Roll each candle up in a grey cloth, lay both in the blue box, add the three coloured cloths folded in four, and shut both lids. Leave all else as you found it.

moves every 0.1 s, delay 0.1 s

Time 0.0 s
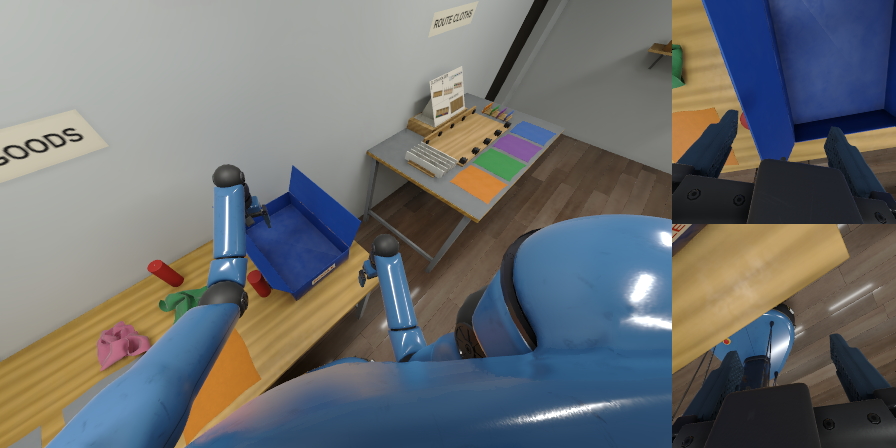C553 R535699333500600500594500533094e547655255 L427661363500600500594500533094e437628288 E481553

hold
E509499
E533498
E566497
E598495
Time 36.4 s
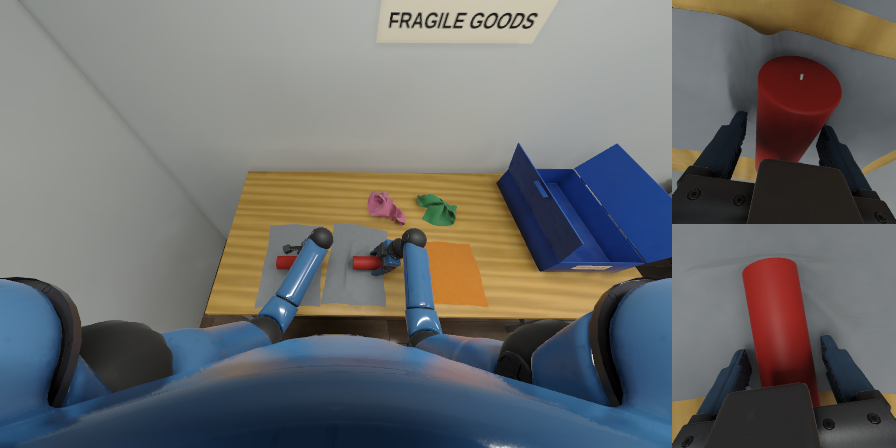C558 R537712333459591500501500600076e555653253 L462712333459591500499500400076e454651260 E500558

R499502500500500487500 L499503500500500487500
R499503500499500486500 L499503500500500486500
R499502500500500486500 L498502500500500486500
R499502500500500487500 L498502499500500487500
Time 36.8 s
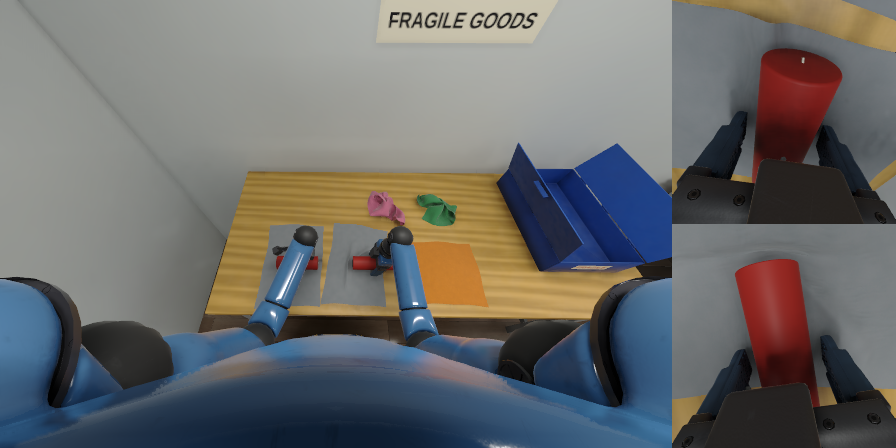C558 R536714333479598500501500600076e553653253 L462714333479598500499500400076e450652257 E500558

R499502499500500488500 L499502499500500488500
R500501500500500490500 L500502500500500490500
R500500500500500493500 L499501500500500493500
R500500500
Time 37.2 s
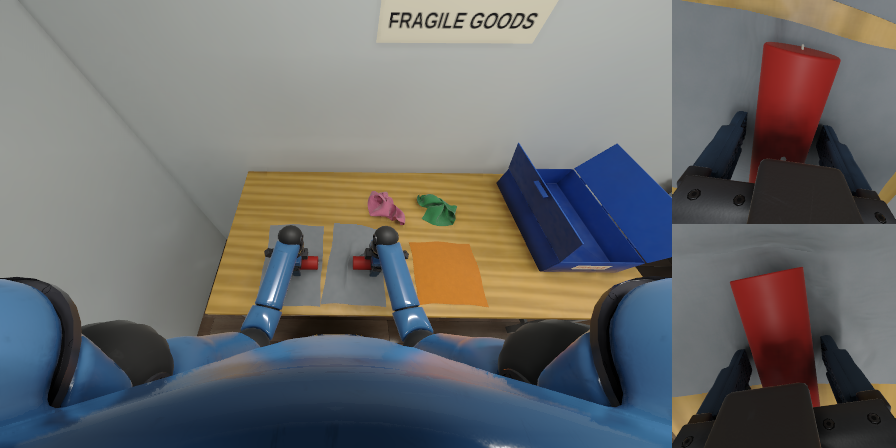C558 R536714333497600500501500600076e552653254 L461714333497600501499501400076e448653254 E500558

R500500500500500499500 L500500500500500499500
R500500500
hold
R500500499500500500492 L500499500500500500492
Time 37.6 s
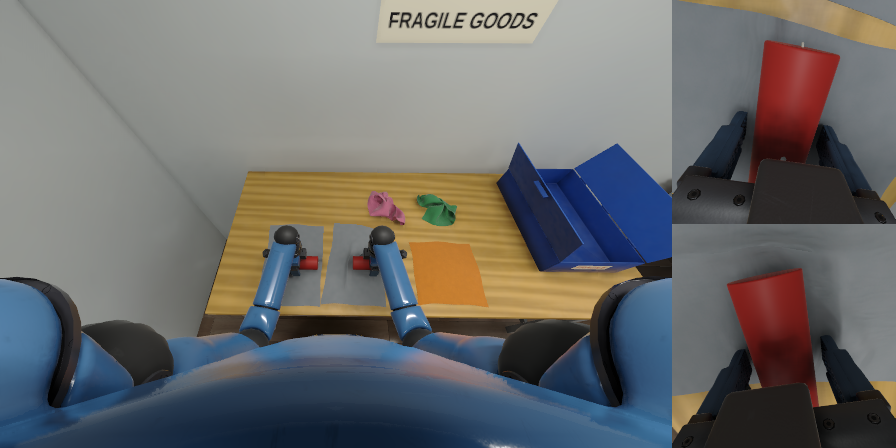C558 R536714333500600500501500600076e551653255 L461715333500600501499501400076e448653254 E500558

hold
R500500500
hold
L500500500500500500492
R500500500500500500492
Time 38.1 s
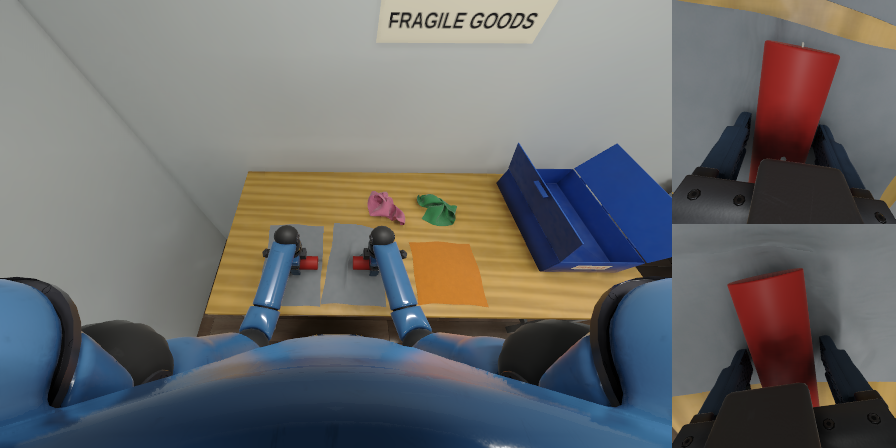C558 R536715333500600500501500600068e552653255 L461714333500600501499501400068e448653254 E500558

L500500500500500500492
R500499500500500500492
L500500499500500500492
R500500500500500500492
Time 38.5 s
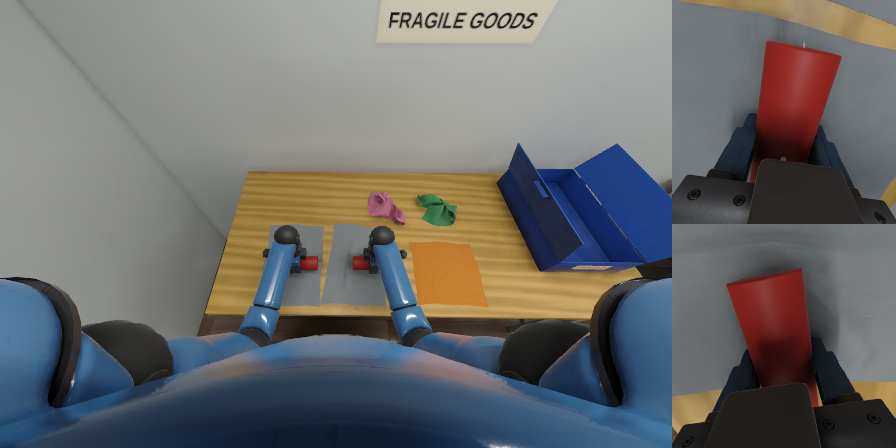C558 R536715333500600500501500600055e551653255 L461715333501600501499501400054e448653254 E500558

hold
hold
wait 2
R500495499 L500496500
R500491499 L500491500
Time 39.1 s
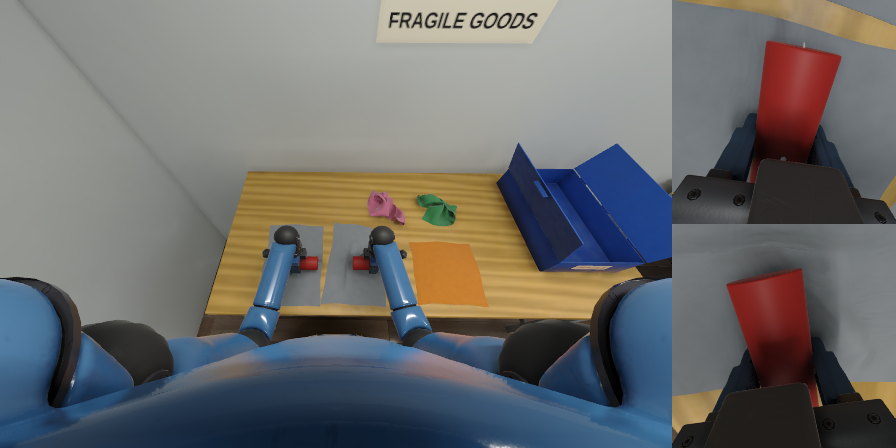C558 R536714333500600500501500600055e551653255 L461714333501600501499501400053e448653254 E500558

R500488499 L500488500
R500488500 L500488500500500500500
R500492500 L500492499
R500496500 L500495500
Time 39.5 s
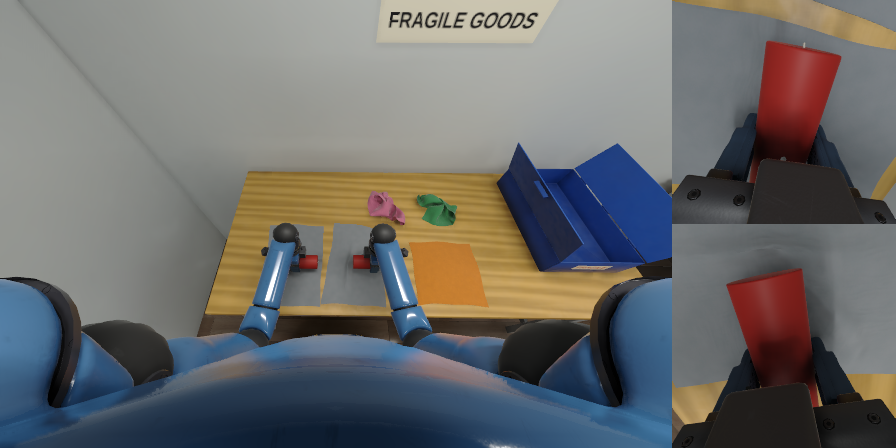C558 R536710333500600500501500600055e552653254 L461710333500600500499500400053e448653254 E500558

hold
hold
R496499499 L499499500
R492499499500501500500 L498499499
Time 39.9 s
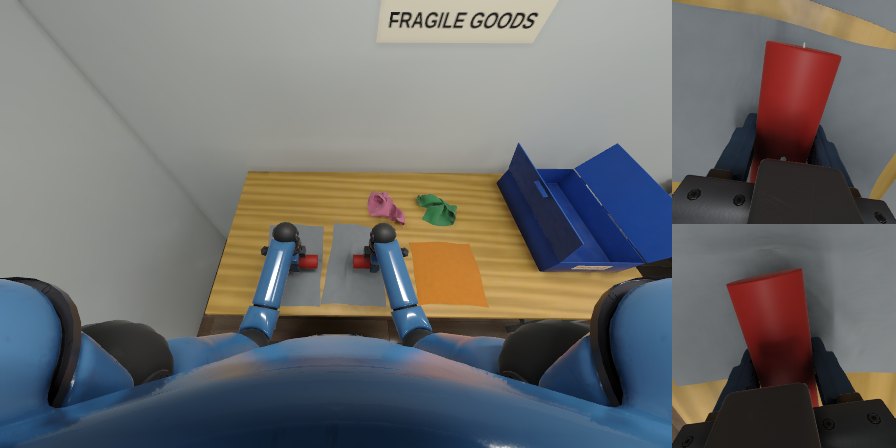C558 R536710333500600500501500600055e552653254 L461710333500600500499500400053e448653254 E500558

R488498499500502500500 L496499498
R486498499500502500500 L495499498
R485499499500502500500 L495499498
R484500500500502501500 L495499498
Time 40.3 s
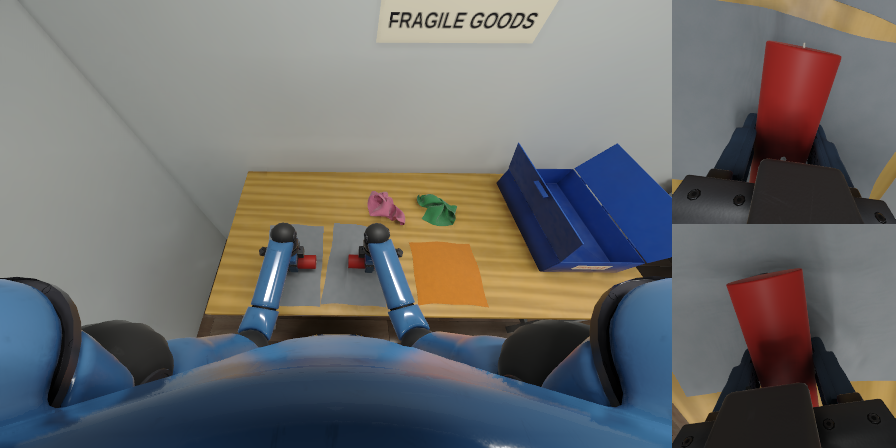C558 R531710333501600500504500600055e551653255 L459710333501600500499500400053e448653253 E500558

R484499500500502501500 L495499498
R484499499500502500500 L495500498
R485500499500502500500 L496500497
R486501499500502500500 L496501497
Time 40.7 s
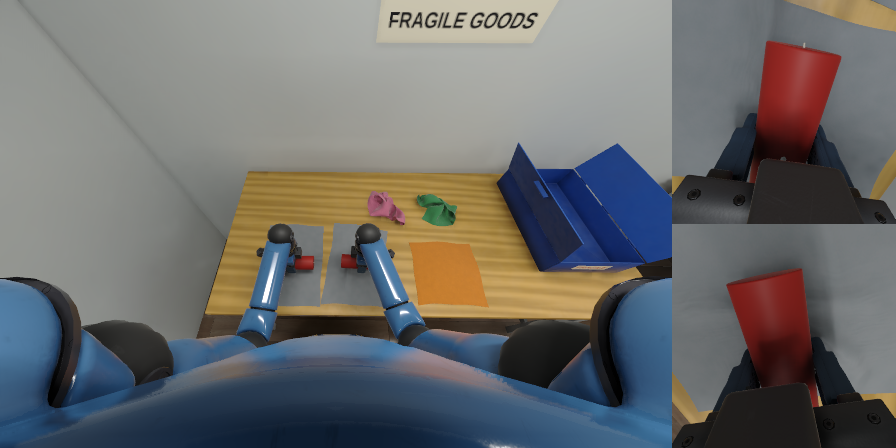C558 R524711332500600500507500600055e549652256 L457711332500600500499500400053e447653252 E500558

R490503499500502500500 L497504498
R493506499 L498507499
R497507499 L499507499
R499506500 L500505499
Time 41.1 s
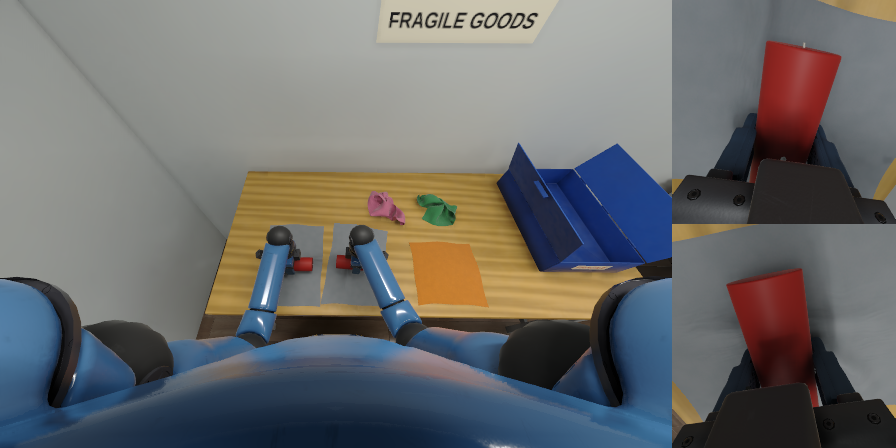C558 R520713332500600500509500600055e548652258 L456713331500600500499500400053e447653252 E500558

L500502500
hold
hold
R500499499 L500499499
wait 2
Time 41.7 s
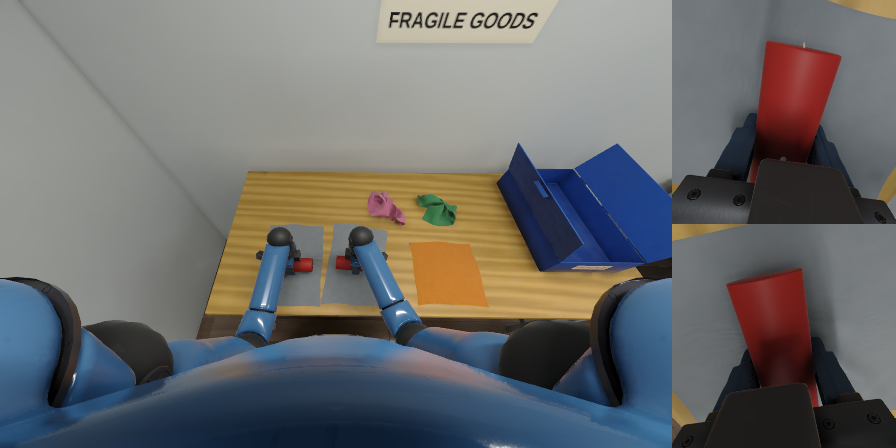C558 R519715332500600500509500600055e548652258 L456715331500600500499500400053e447653252 E500558

hold
hold
hold
hold
R500499500500500500515 L500500500500500500517
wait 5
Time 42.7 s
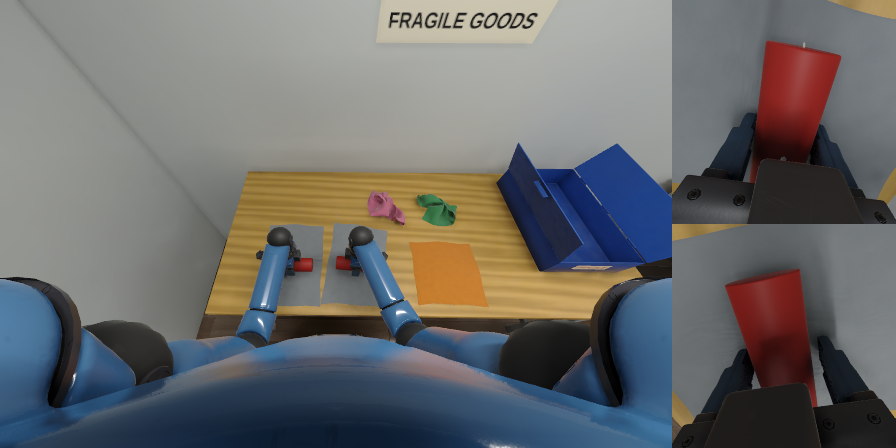C558 R519714333500600500509500600070e548652258 L456715331500600500499500400066e447653252 E500558

hold
hold
R501493499 L500492499
R501484500 L500483499500500501500
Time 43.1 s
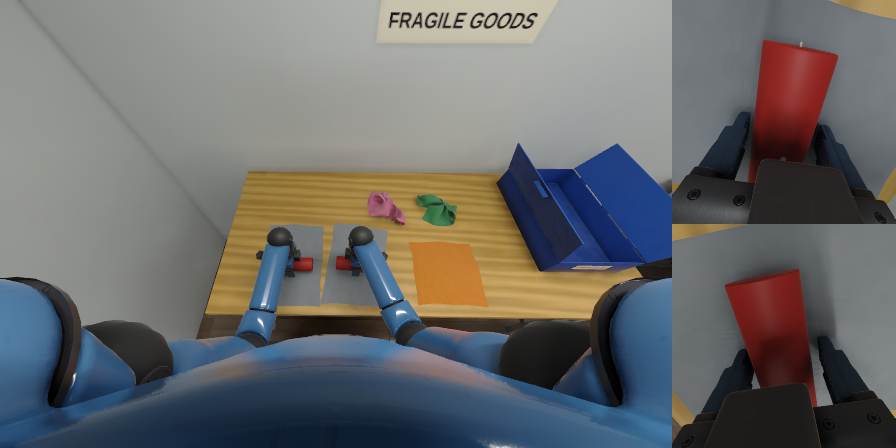C558 R519714333500600500509500600070e548652258 L456715331500600500499500400070e447653252 E500558

R500475500500501500500 L500475500
R500471499500501500492 L501470499500500500492
R503474495500500500500 L506473496
R506481490500499500500 L512480492
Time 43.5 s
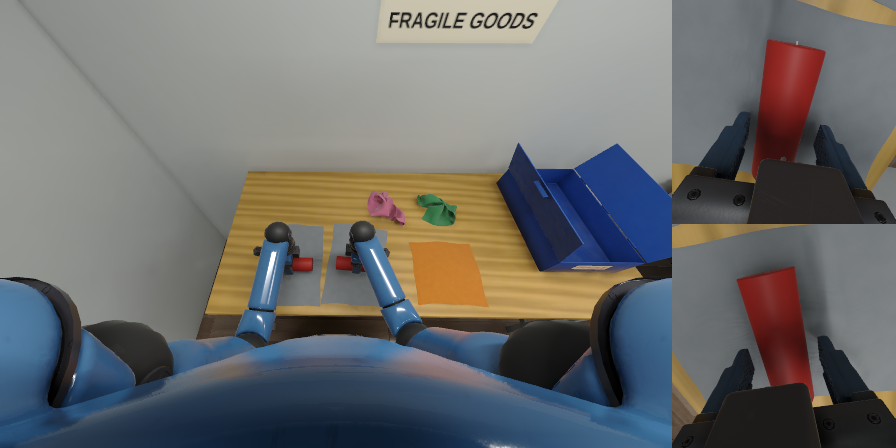C558 R520705332500600500510500599070e548652258 L456705331500600500499500400070e447653252 E500558

R509488485500498500500 L520488488499500501500
R511494481500498500492 L526494484499500501492
R511498478 L528498482
R510500478500499500492 L527501481500501499492
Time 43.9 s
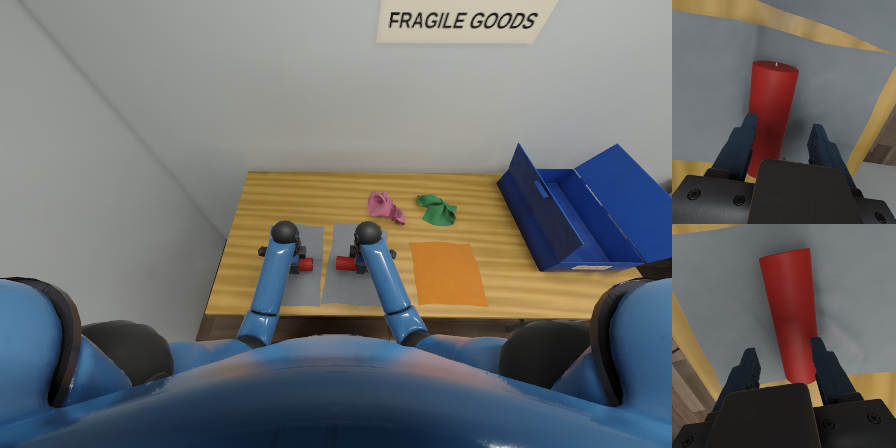C558 R523699326500600500508500600055e551653252 L464699326499600500499500400056e448653249 E500558

R509503479 L526503481
R508505480500499500492 L526505481500501500492
R508506480 L526506481500502500500
R508506480500500500497 L526506482500502499496
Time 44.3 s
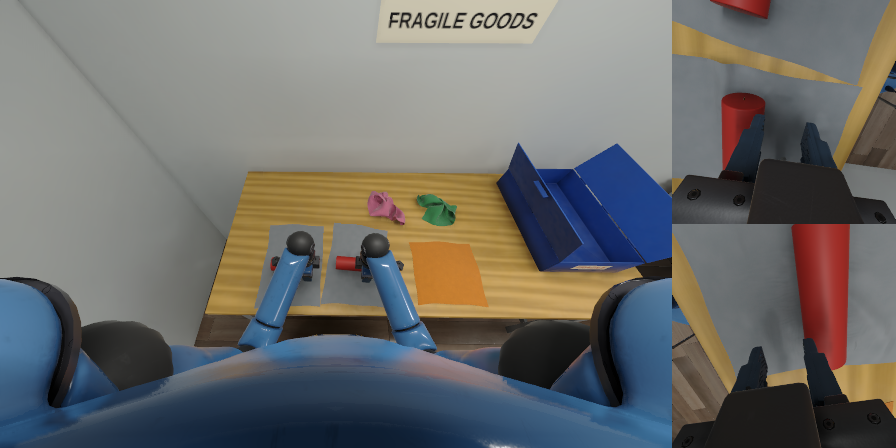C558 R527700317500600500506500600039e554653242 L476700318499600500498500400040e447653245 E500558

R508507480 L526506481
R508507480 L526506480500501500500
R508507480 L526507481500502500500
R508509481 L524509483
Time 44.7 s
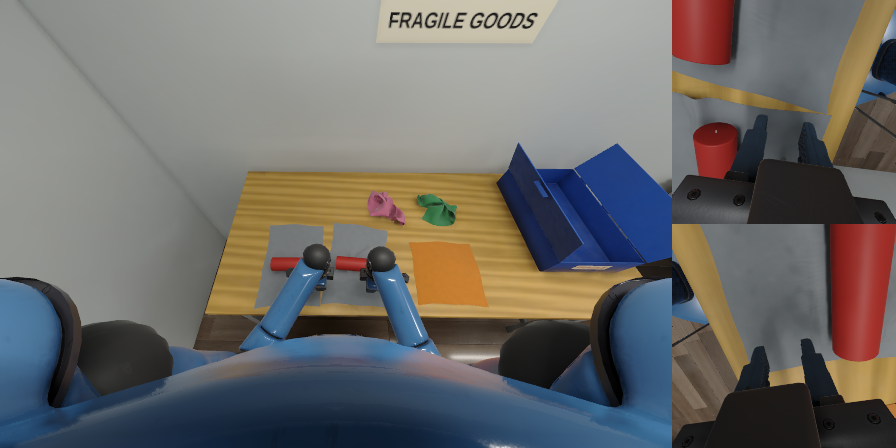C558 R531703308500600501506499600036e557653233 L487703309499600500496500400036e446653242 E500558

R507515485 L520515486499501499500
R505520489 L516520489
R503520493 L511520493
R502515496 L506515496
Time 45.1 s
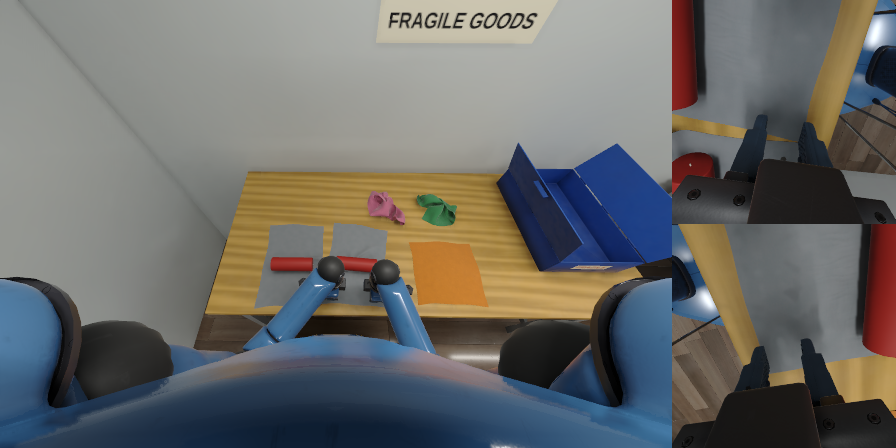C558 R534709302500600500506500600036e560652226 L496709303499600500494500400036e445654242 E500558

R501508498 L503507498
R500502499
L500500500
hold
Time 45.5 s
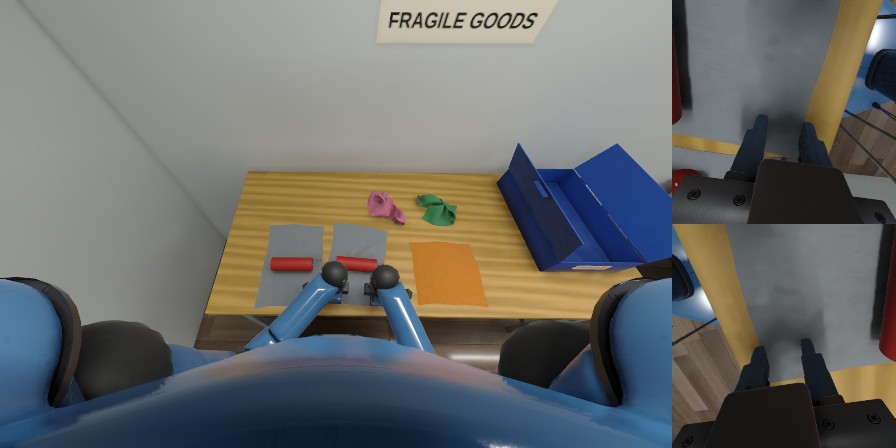C558 R534714300500600500506500600036e560651224 L498713302499600500494500400036e446653242 E500558

hold
R500501501 L500502501
R499503502 L499504501
R499504503 L499505501
R500504502499500500500 L500504501
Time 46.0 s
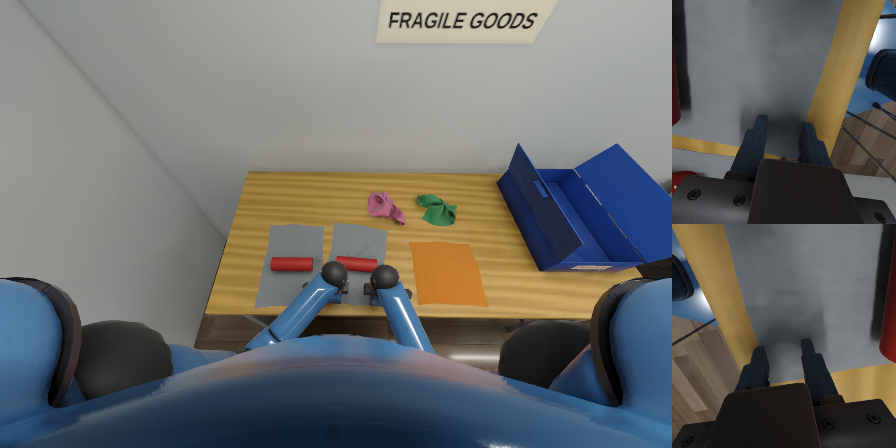C558 R534714301500600500506500600036e560651225 L498714302500600499494499400036e446653242 E500558

R500502501 L500502501
hold
hold
hold
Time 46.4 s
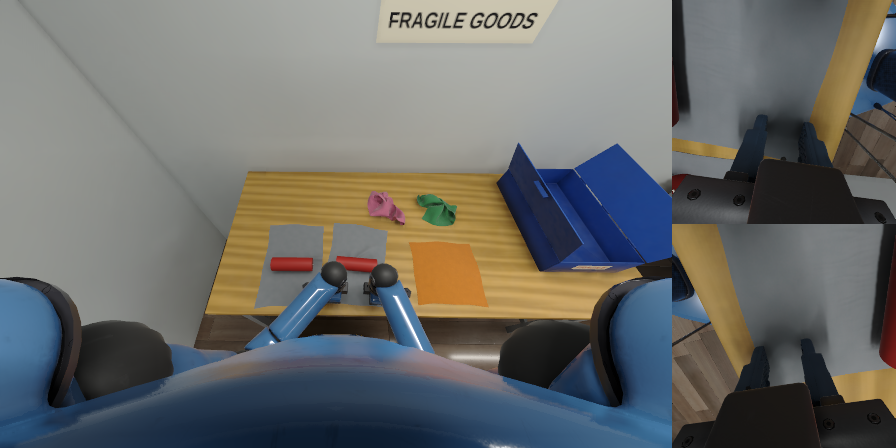C558 R534715301500600500507500600036e560652226 L498715303500600500494500400036e446653243 E500558

R500500500 L500501500
R500501500 L500502500
L500502500
L500502500
R500500500 L500502500
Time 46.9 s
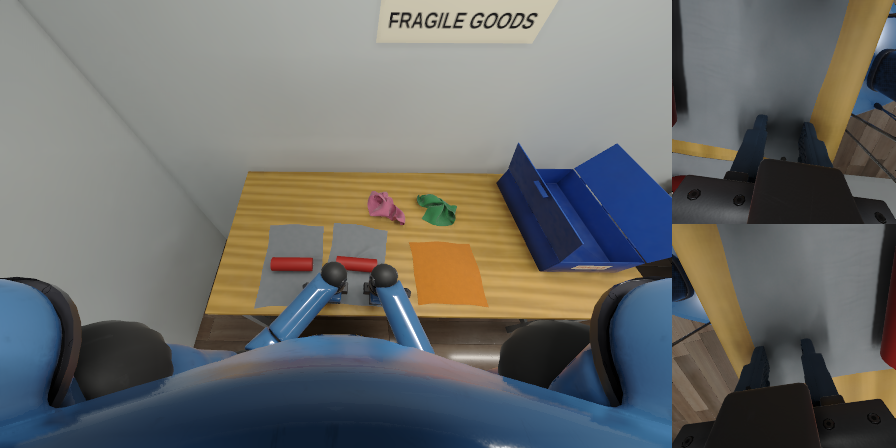C558 R534716301500600500506500600036e560652226 L498716303500600500494500400036e446653243 E500558

R500501500 L500502500
L500503500
hold
R500501500
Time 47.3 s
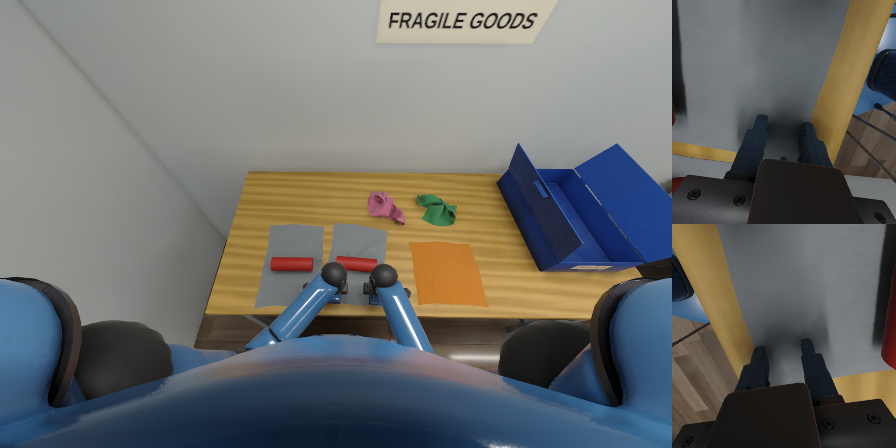C558 R534716301500600500507500600036e560652226 L498717303500600500494500400036e446654243 E500558

L500502500
hold
hold
hold
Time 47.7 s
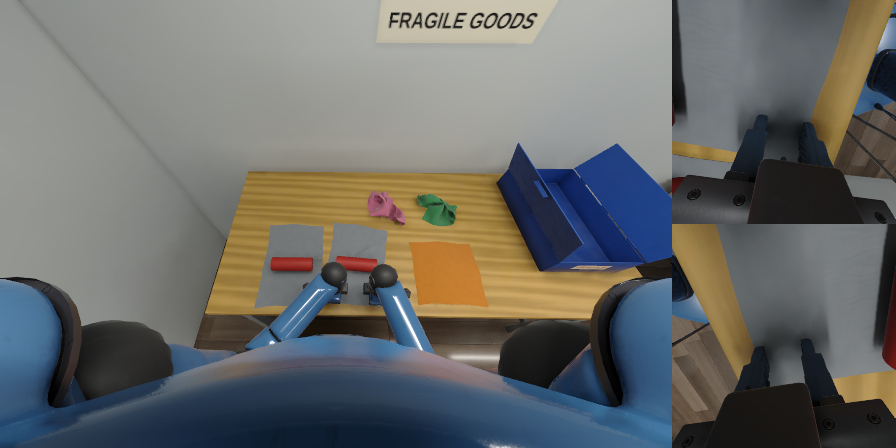C558 R534716301500600500506500600036e560652226 L498717303500600500494500400036e446653243 E500558

R500500500
R500501500
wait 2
R500501501 L500503500
hold
R500501500 L500502500
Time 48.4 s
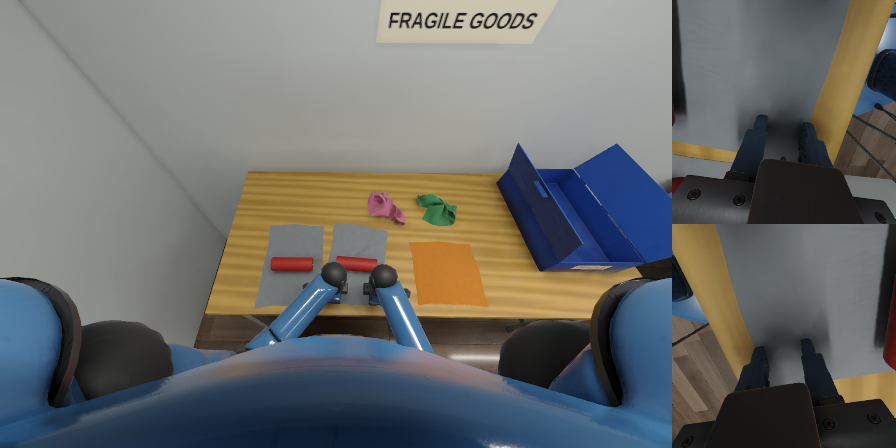C558 R534717301500600500506500600036e560652226 L498717303500600500494500400036e446654243 E500558

R500501501500500500496 L500502500500500500497
R500501502 L500502501
R500501502500500500492 L500502502500500500492
R501502503 L501502503
R501502503500500500496 L500503503500500500496
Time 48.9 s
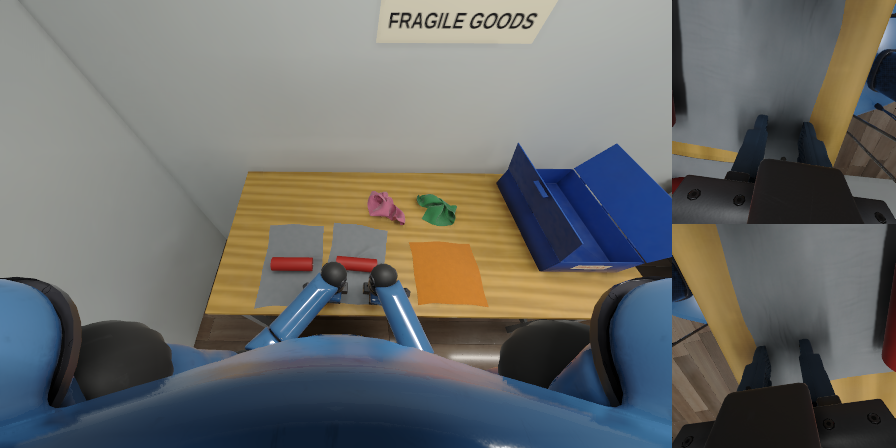C558 R534717302500600499506501600028e560652227 L498717303500600500494500400028e446654243 E500558

R500502503 L500502503
R500502503501500500496 L500503503500500500496
R500502503 L500503503
R500502503500500500495 L499502503500500500495
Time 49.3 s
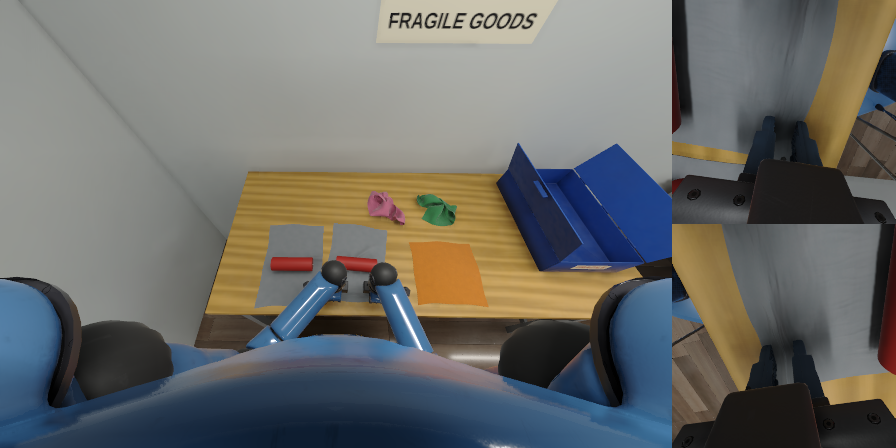C558 R534717303500600500507500600021e559652227 L498717304500600500494500400021e447654244 E500558

R501501503 L499502503
R501501503500500500496 L500503503500500500496
R500501503 L500503503
R500502503500500500494 L499502503501500500494
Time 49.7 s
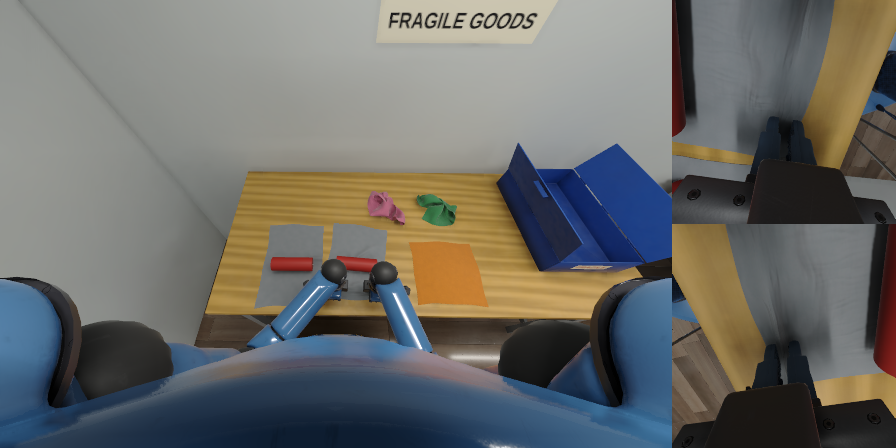C558 R534717304500600500507500600012e559652228 L498717305500600500494500400013e447653244 E500558

R500502503500500500494 L499502503501500500494
R501501503500500499495 L500502503500500500495
R501502503 L500503503
hold
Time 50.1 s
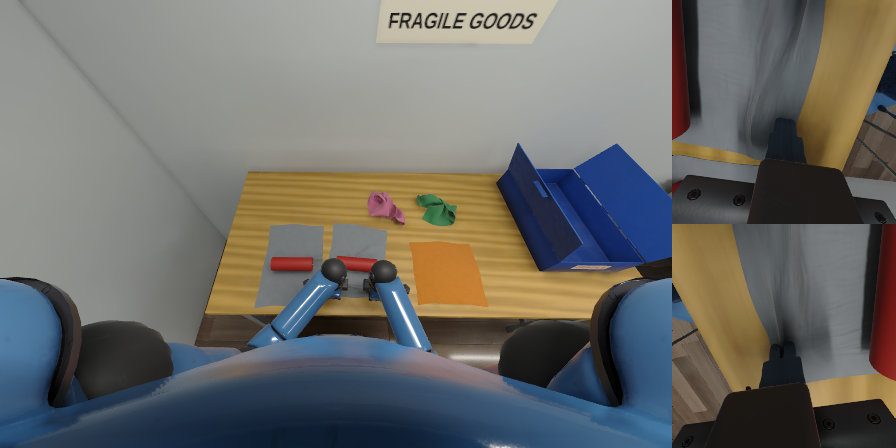C558 R534717305500600500507500600002e558652229 L498717306500600500494500400000e447653245 E500558

R500502502
L499502501
hold
hold
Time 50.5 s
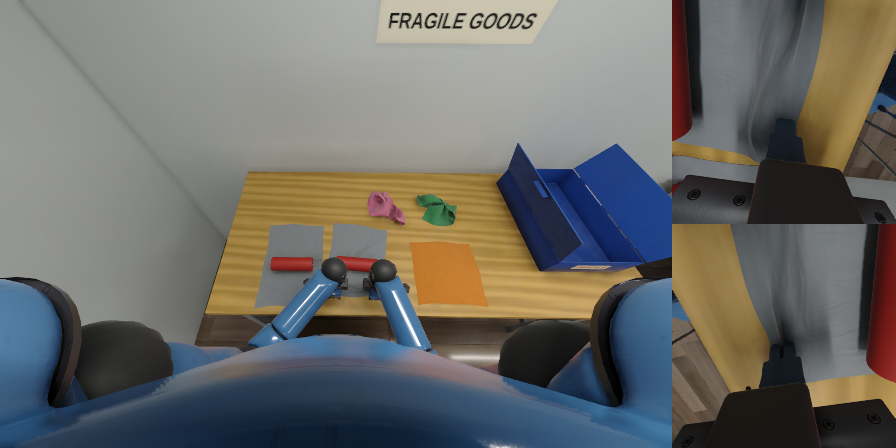C558 R534717306500600500507500600002e558652230 L498717307500600500494500400000e448653245 E500558

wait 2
L500499501
L500498501
L500496501500501501500
L500493501500501501538
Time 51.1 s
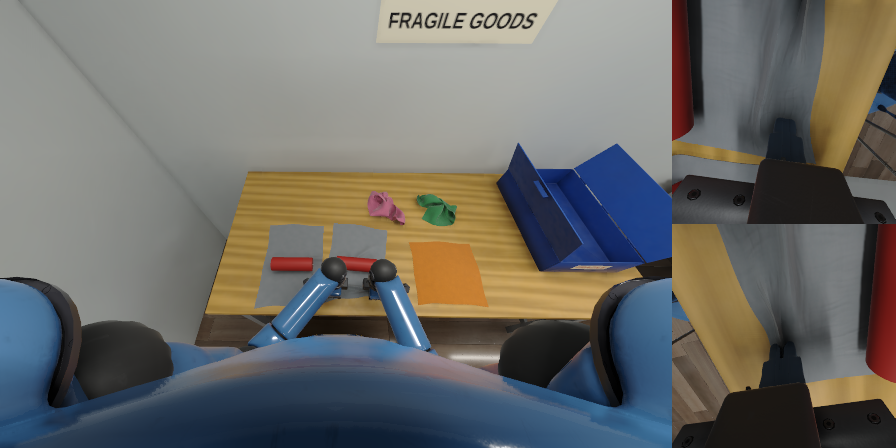C558 R534717306500600500507500600002e558652230 L498716307500600500494500400000e448653245 E500558

L500492502
L499493503
L500496504
L500498504
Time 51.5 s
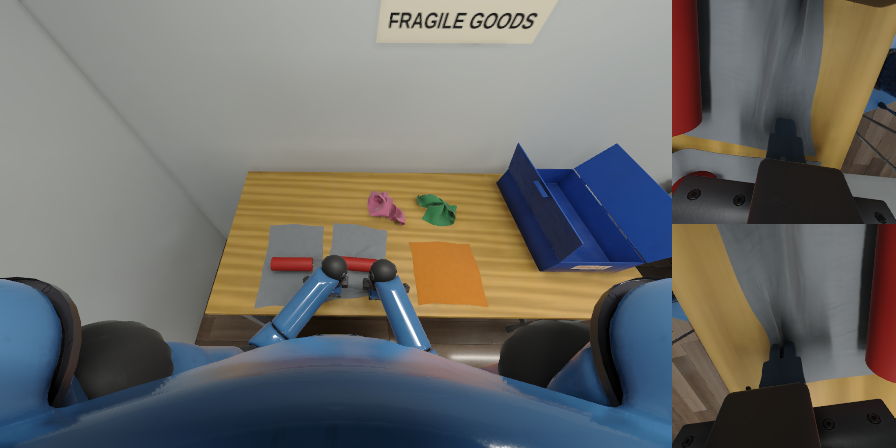C558 R534717306500600500507500600002e558652230 L498713308499600500493500400000e448653246 E500558

L500499503
hold
L500500500
hold
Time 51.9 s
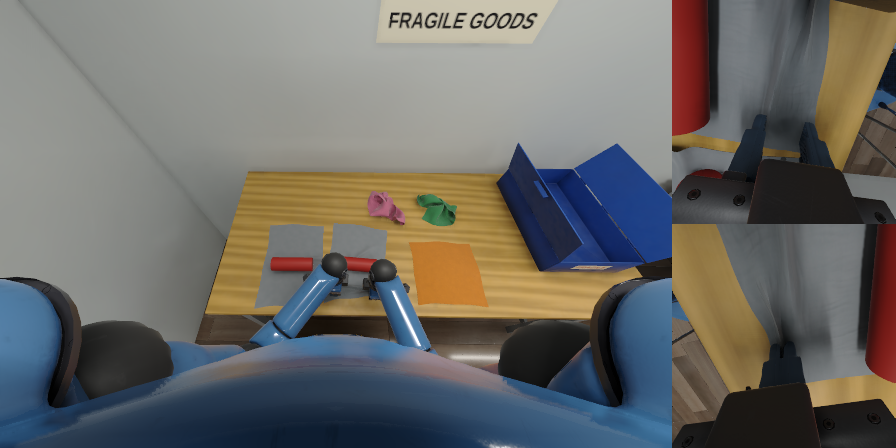C558 R534717306500600500507500600002e558652230 L498713309499600500493500400038e449653246 E500558

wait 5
L500503500
L500507499
L500509499499499499500
L501508499
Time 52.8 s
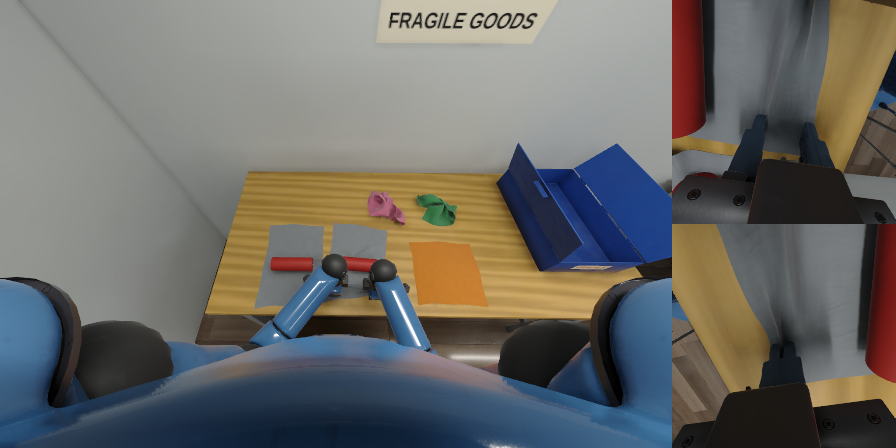C558 R534717306500600500507500600002e558652230 L498715308500600500493500400038e449653246 E500558

L501504500
hold
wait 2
L500501500
L500503500
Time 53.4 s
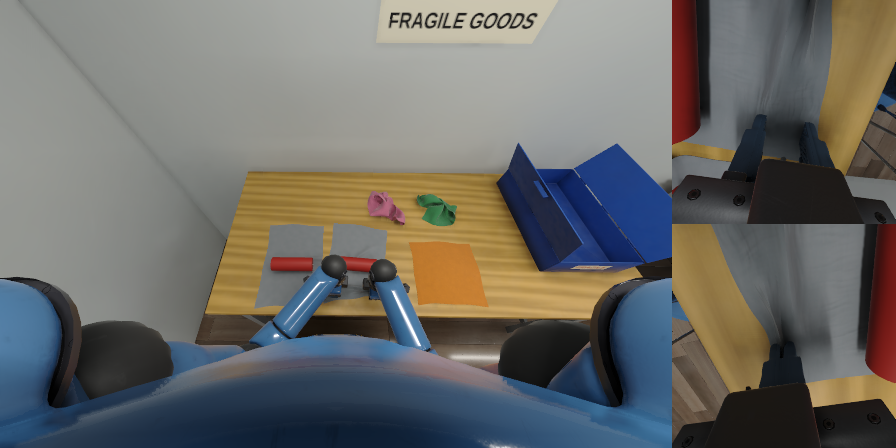C558 R534717306500600500507500600002e558652230 L498716308500600499494499400038e449653246 E500558

L500503500
L500503500
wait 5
L500503500500500500496
hold
hold
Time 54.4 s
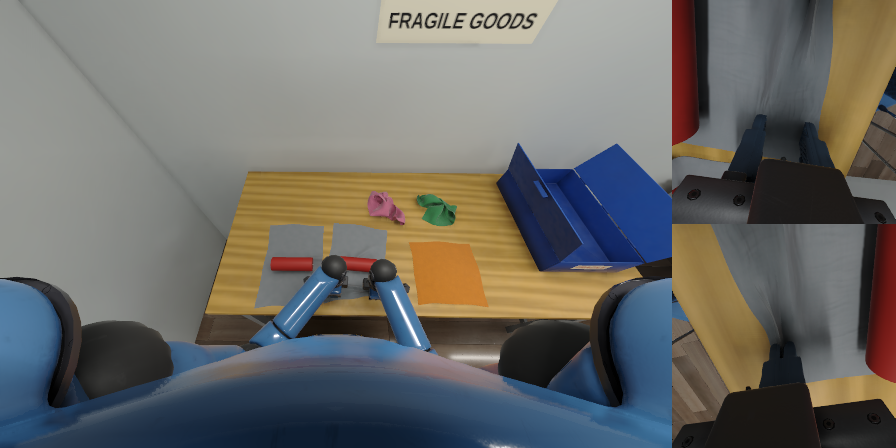C558 R534717306500600500507500600002e558652230 L498717308500600500494500400038e449653246 E500558

hold
hold
hold
L499503500500500500496
hold
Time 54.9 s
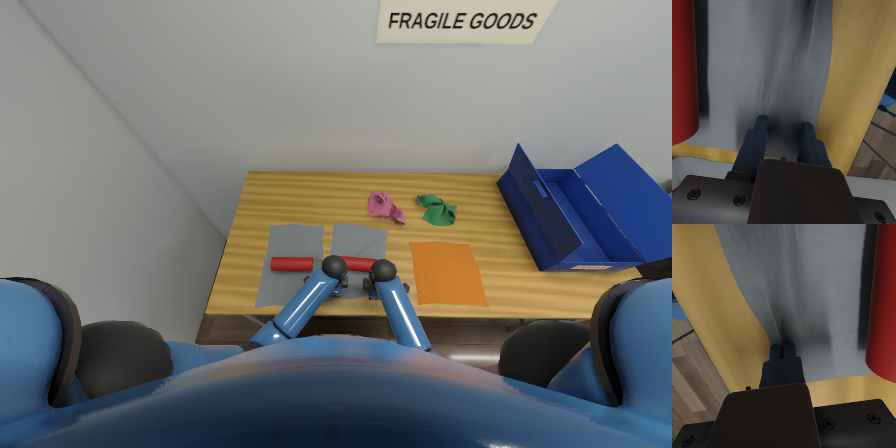C558 R534717306500600500507500600002e558652230 L498717308500600500494500400034e449653246 E500558

L500503500500500500496
hold
L499503500500500500497
hold
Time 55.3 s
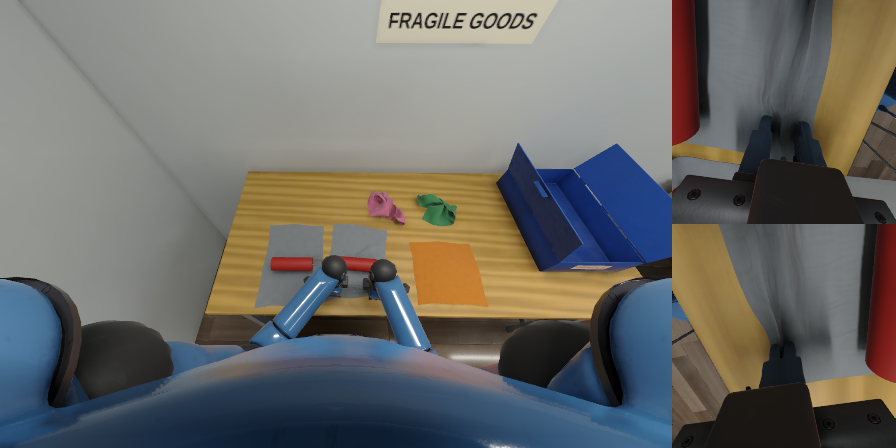C558 R534717306500600500507500600002e558652230 L498717308500600500494500400027e449653246 E500558

L500503500500500500497
hold
L499503500500500500497
hold
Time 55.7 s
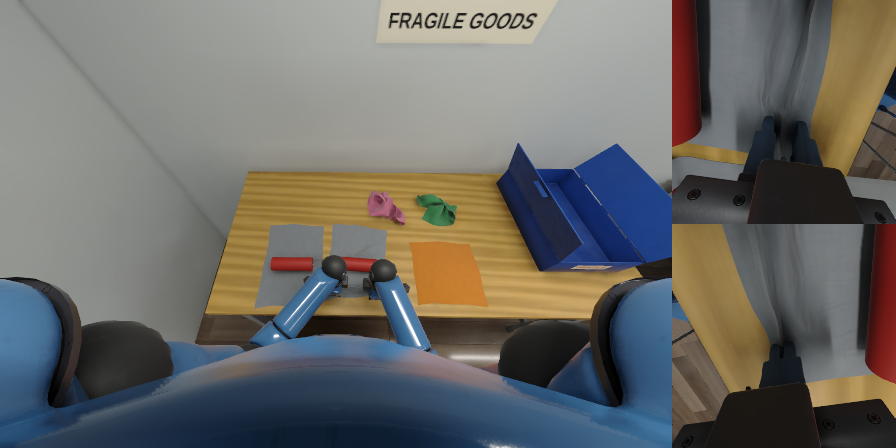C558 R534717306500600500507500600002e558652230 L498717308500600500494500400021e449653246 E500558

L500503500500500500497
hold
L499503500500500500497
hold
